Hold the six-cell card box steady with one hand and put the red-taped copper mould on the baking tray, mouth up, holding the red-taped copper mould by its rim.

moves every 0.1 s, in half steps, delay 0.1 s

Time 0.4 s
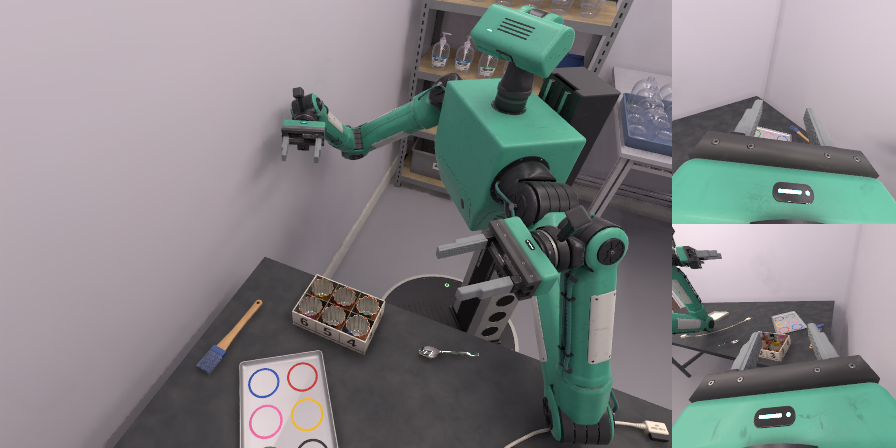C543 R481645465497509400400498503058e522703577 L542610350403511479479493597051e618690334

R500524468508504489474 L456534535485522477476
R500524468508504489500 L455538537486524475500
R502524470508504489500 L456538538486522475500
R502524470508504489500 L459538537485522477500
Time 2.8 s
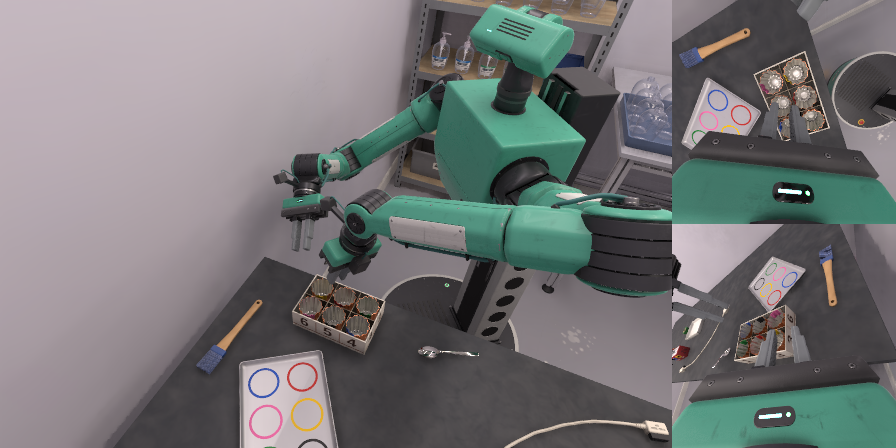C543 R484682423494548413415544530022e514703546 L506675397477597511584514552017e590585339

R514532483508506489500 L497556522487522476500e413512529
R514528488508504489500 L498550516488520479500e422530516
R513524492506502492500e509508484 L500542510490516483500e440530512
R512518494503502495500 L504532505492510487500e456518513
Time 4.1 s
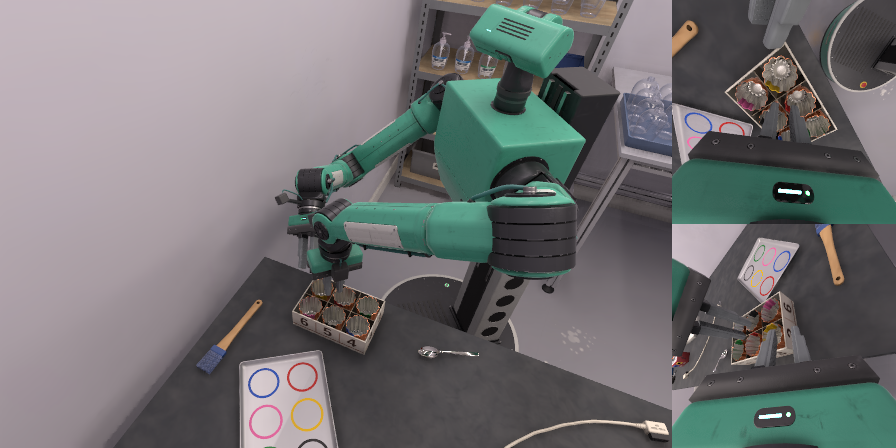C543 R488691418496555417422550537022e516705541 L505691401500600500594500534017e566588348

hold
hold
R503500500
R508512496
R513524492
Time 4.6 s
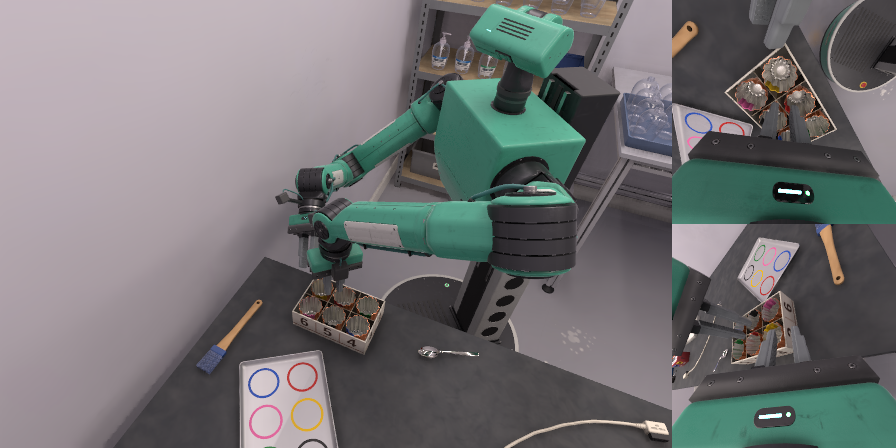C543 R488691418496555417422550537022e516705541 L505690401500600500594500534017e566588348

R515524493
R513520495
R511514498
R507508500
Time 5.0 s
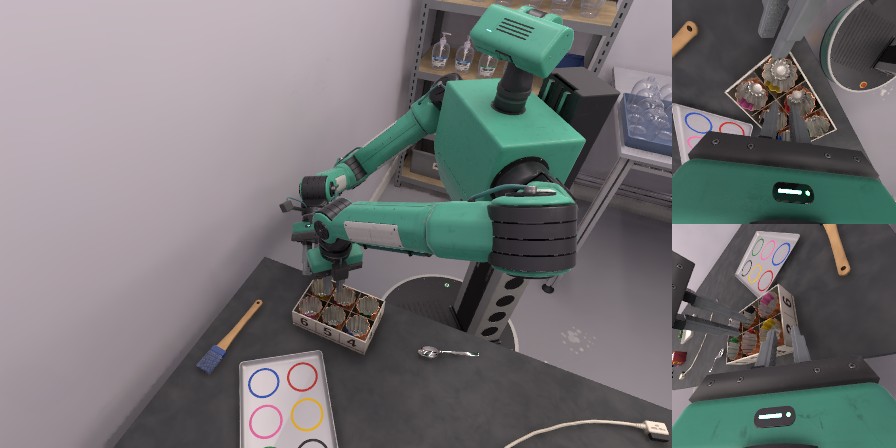C543 R490696416496555417422550537022e519708540 L506690401500600500594500534017e566588348

hold
hold
hold
R502498501500500500478 L506516502
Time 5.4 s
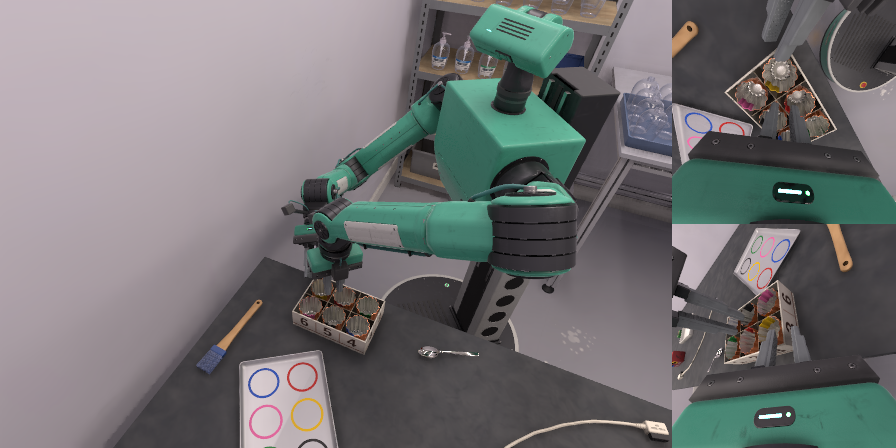C543 R491697416496555417422550537022e519709541 L505690401500600500594500534017e566588348

L509534501498498499500
L507534500
L504526501
R500498503 L503518502
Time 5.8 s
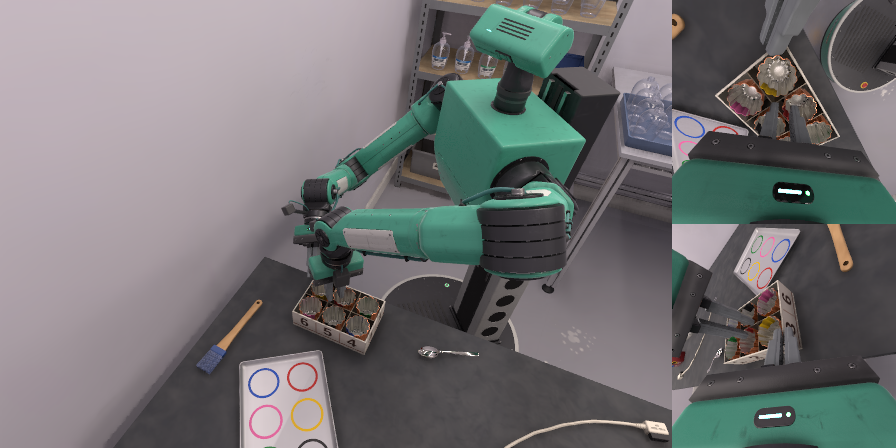C543 R491697416496556417422550537004e519709540 L507697401500600500594500534017e564589348

L502512501
hold
hold
hold
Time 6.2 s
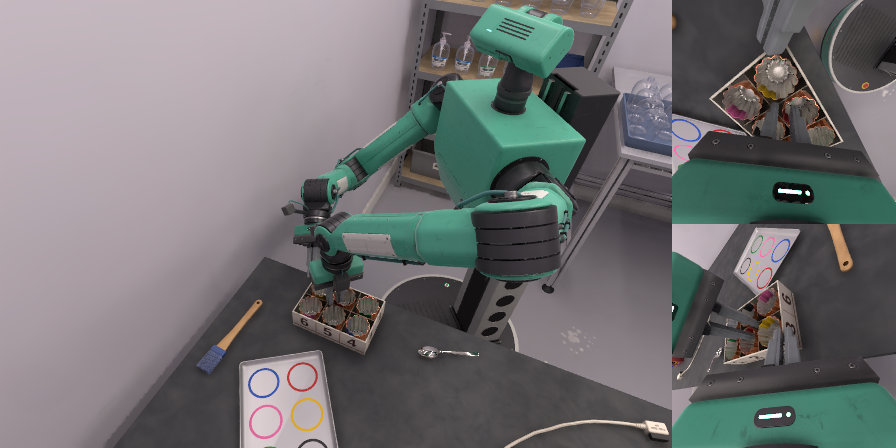C543 R491697416496556417421550537004e519709540 L507699401500600500594500534017e562591348

L502498504500500500483
hold
hold
hold
hold
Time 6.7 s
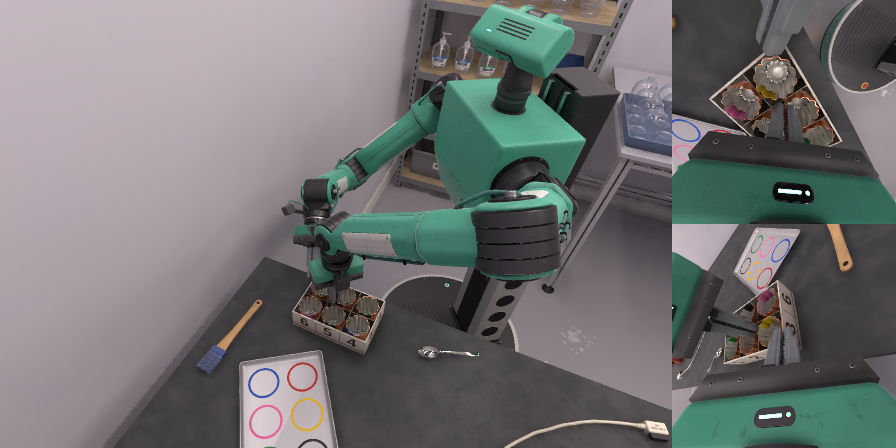C543 R491697416496556417421550537004e519709540 L507699401501600500594500534004e562591349

hold
L502490501
L502480501
L503466502
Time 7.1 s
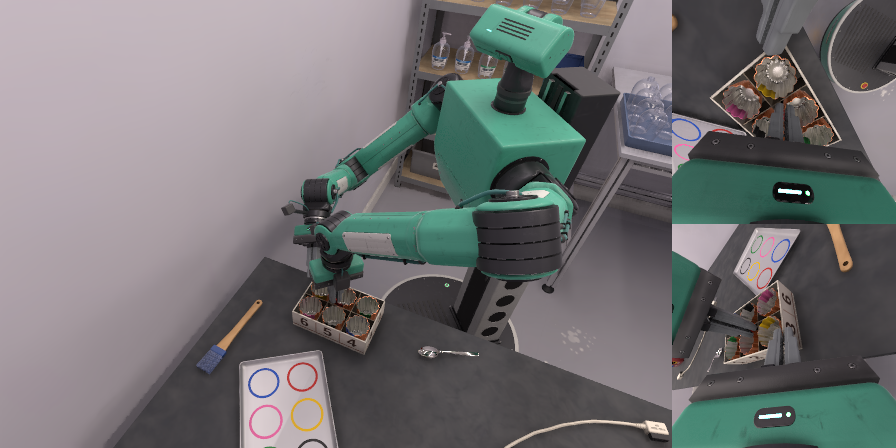C543 R491697416496556417421550537004e519709540 L507698401500600500594500535004e563590348

L505454503
L507442505e524494487
L506436502e527510475
L499432487501496498500e532508476
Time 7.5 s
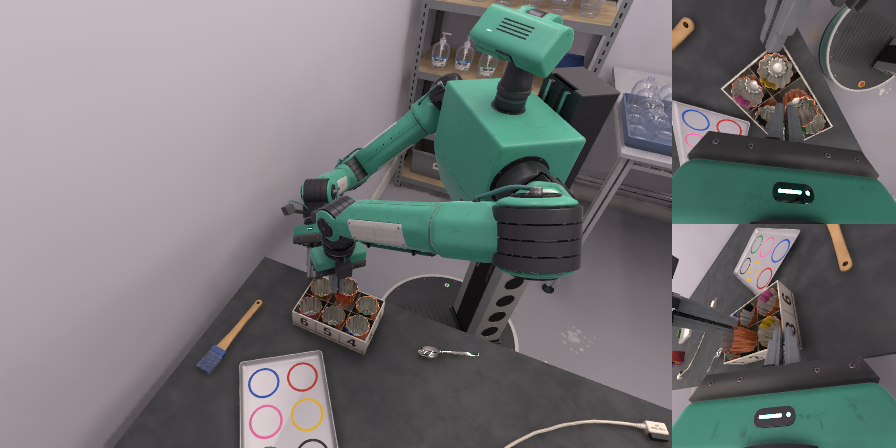C543 R491697416496556417421550537004e519708540 L508688401500600500594500534004e567588347

L490434469501492498500e532500483
L476458444502486497500
L464486423503480495500
L459502412503478495500
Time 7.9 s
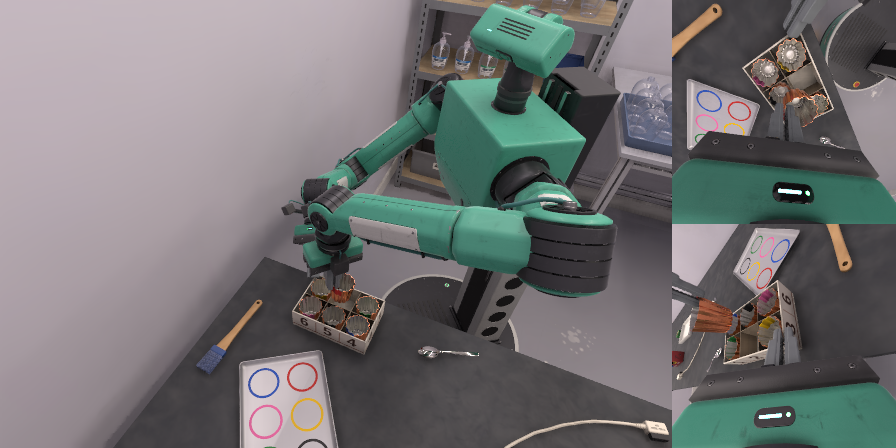C543 R491697416496556417421550537004e519708540 L504677391502600502591498542004e575589342

L457504411502478497500
L458506414501478496500
L458508414501478496500
L460518418502476497500
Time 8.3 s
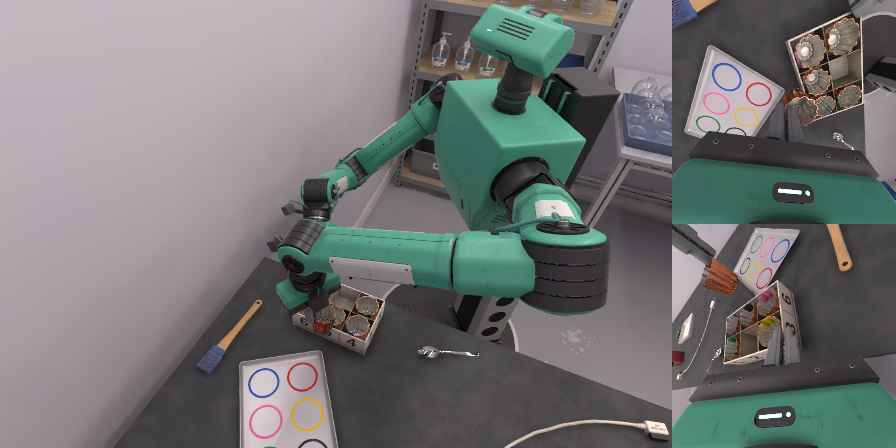C543 R491697416496556417421550537004e519708541 L494679372506600504582493557004e575594339

L462532422502478497500
L473544442502482497500
L484550464501484498500
L492546484500490500500
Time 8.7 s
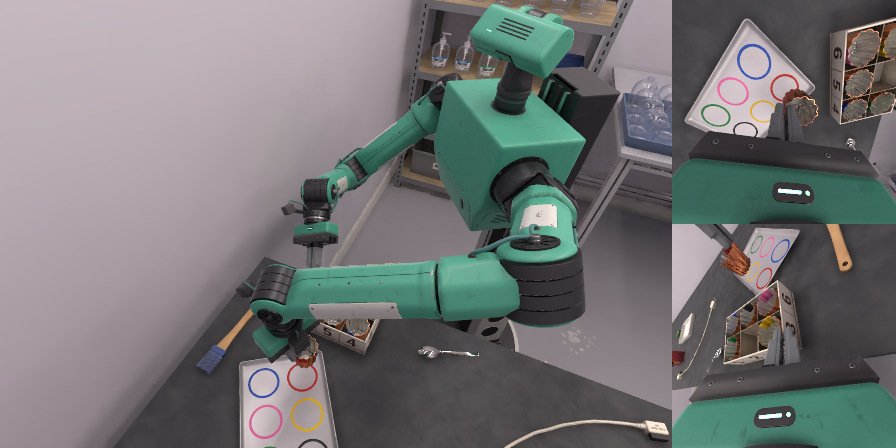C543 R491697416496556417421550537004e519708541 L486687356508599508572489569004e570599339

L498534496
L502518501
hold
hold
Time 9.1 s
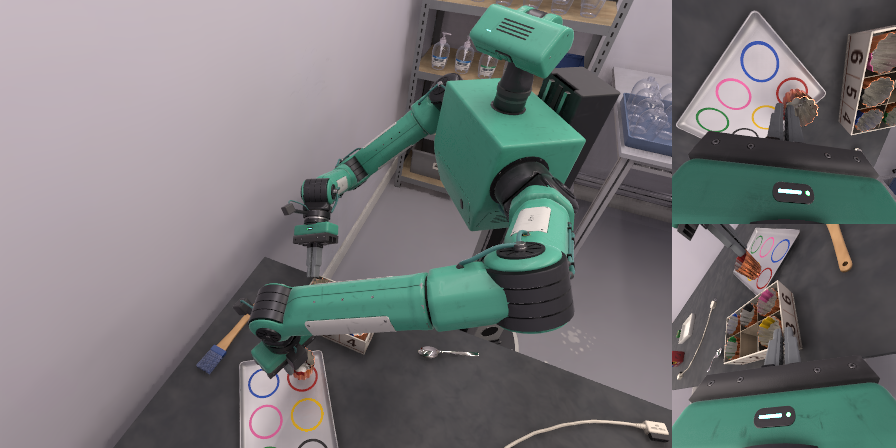C543 R491697416496556417421550537004e519708541 L485694355507599508570489571004e567603339

hold
L499516504501500506500
L498534503503500510500
L499526502501500508500
hold
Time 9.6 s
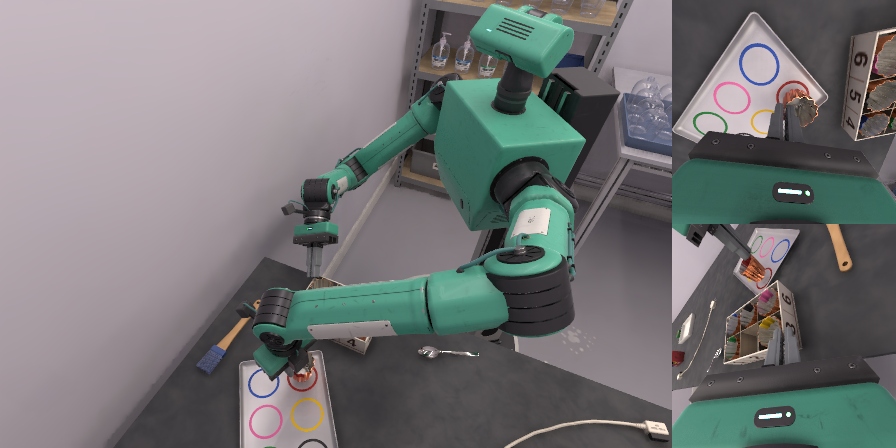C543 R491697416496556417421550537004e519708541 L485698355504600509570491570004e567605338

hold
hold
hold
L502498501500500500513
hold
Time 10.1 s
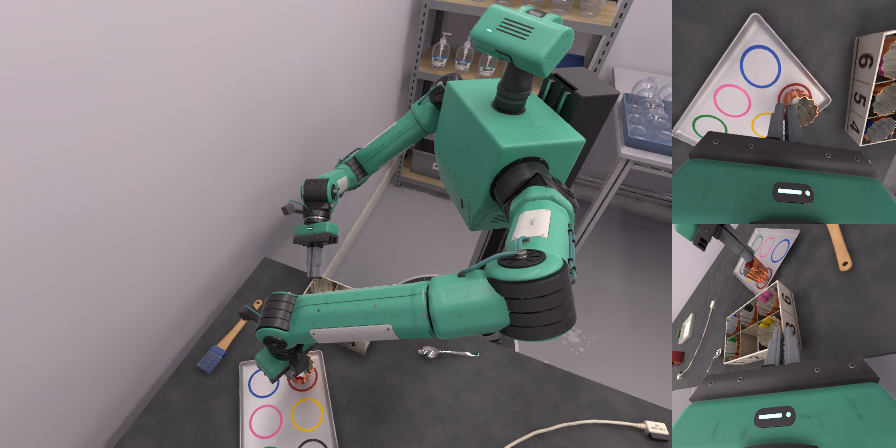C543 R491697416496556417421550537004e519708541 L485699355502600509571492570004e568605337

hold
hold
hold
hold
R503498502501500498518 L503484502
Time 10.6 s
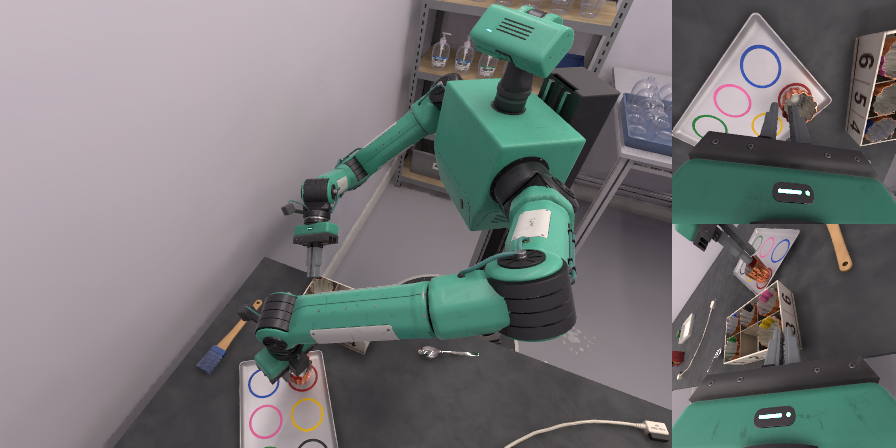C543 R491697416496556417421550537004e519708541 L485699355502600509570492570017e568605337

L503468502498500503500
L503450502491498513500
R500496503 L505440503485498521500
R497484508 L511438505483498525500
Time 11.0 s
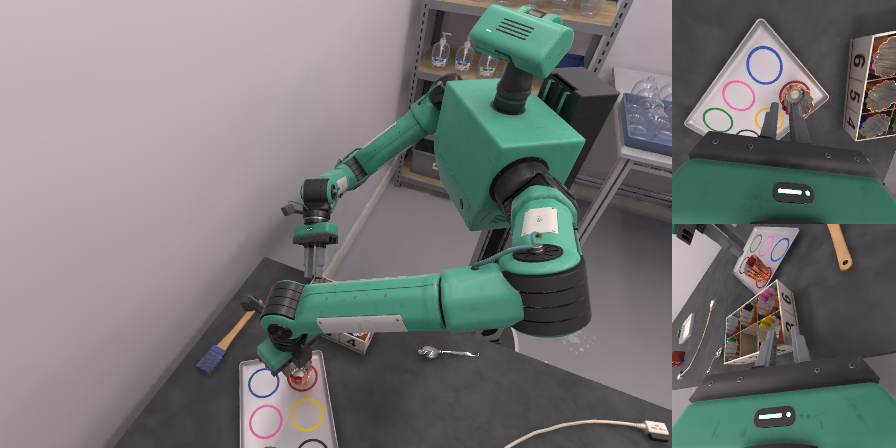C543 R491697416497556417422550537022e519708540 L485692355495600505570500571017e571602337

R491472516 L519442508481498523500e551470494
R489462529 L524444512481498523500
R491456540 L527448514483498525500
R496458544 L527456514485498521500
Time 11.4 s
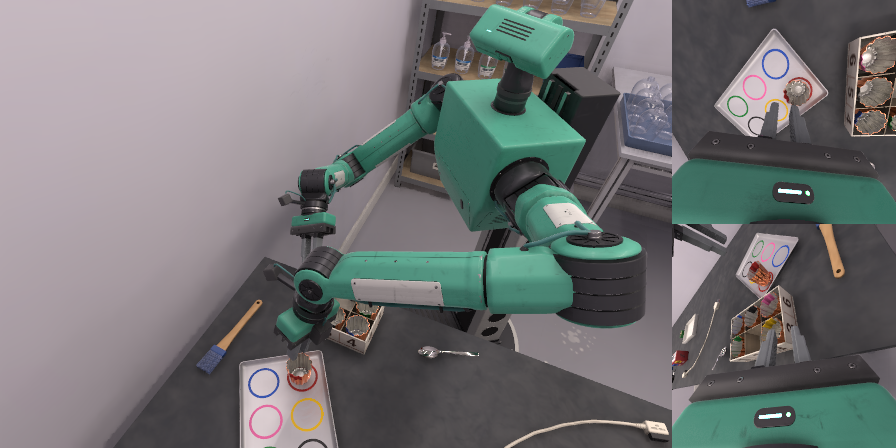C543 R489691420496556417422550537022e517706542 L489679356477597491567523571017e584594335

R501468540 L521464512488498516500
R503482524 L511480505
L503494502
L502500501500500500500
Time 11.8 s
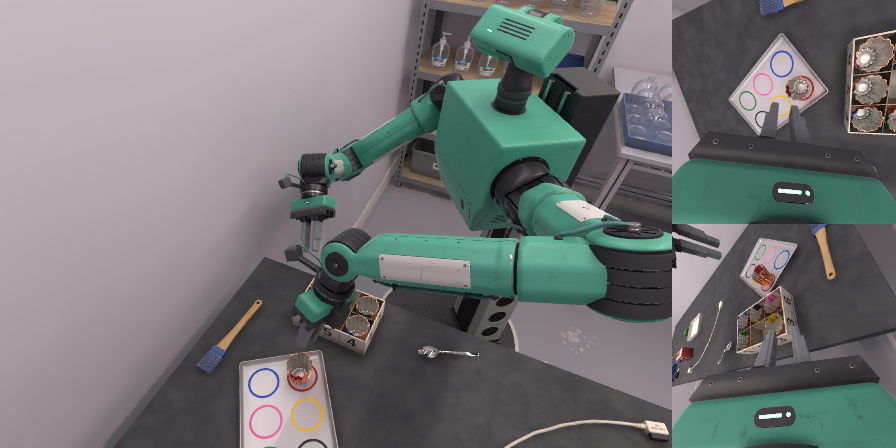C543 R489686427496556417422550537022e515704547 L492673358467593485564534569017e592591335

hold
hold
hold
hold
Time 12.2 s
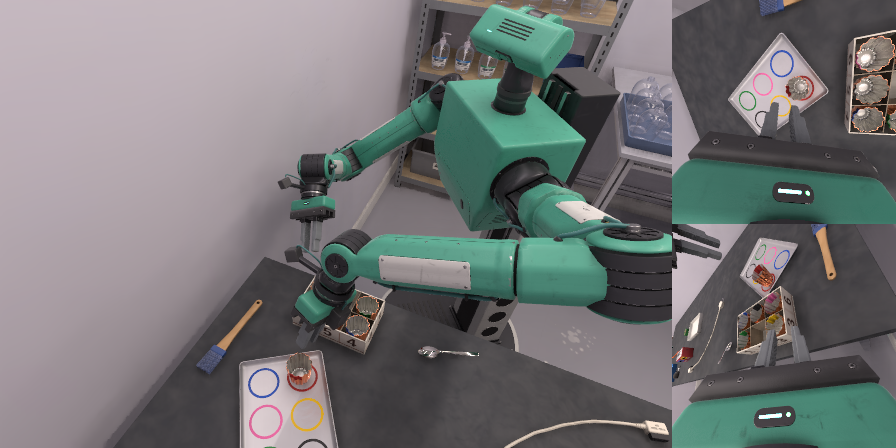C543 R489686427496556417422550537022e515704547 L492674358467593485564534569017e592591335

hold
hold
hold
hold
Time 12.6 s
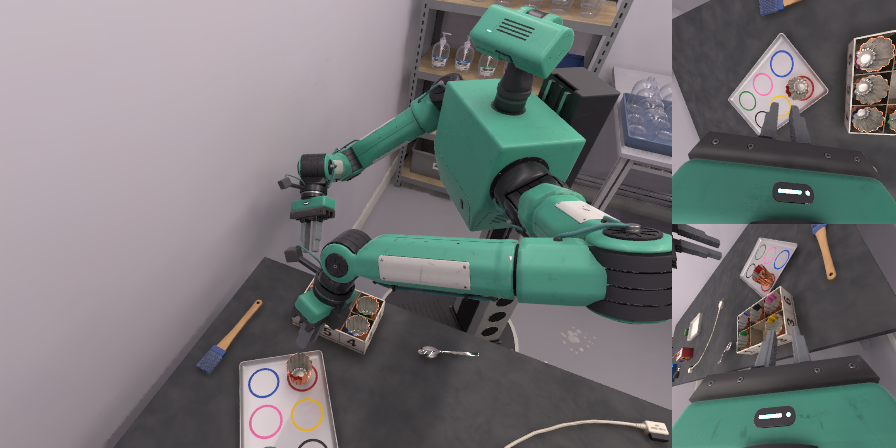C543 R489686427496556417422550537022e515704547 L492674358467593485564534569017e592591335

hold
hold
hold
hold
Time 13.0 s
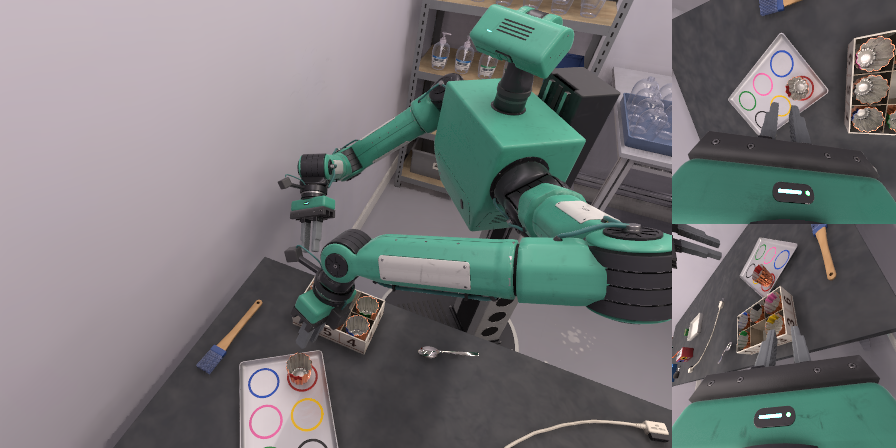C543 R489686427496556417422550537022e515704547 L492674358467593485564534569017e592591335

done
